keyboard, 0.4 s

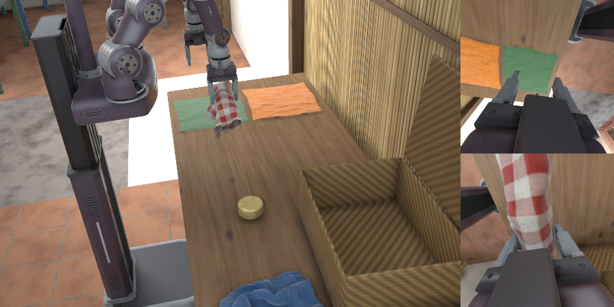R -77 738 1491, 1 100 1, 99 -1 15, 71. L -174 701 1756, -1 100 0, -99 -1 -15, 69. Base. Camera 1011, -4 54 84, 100 8 0

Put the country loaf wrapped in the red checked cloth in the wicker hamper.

R> r1 x2 L> r1
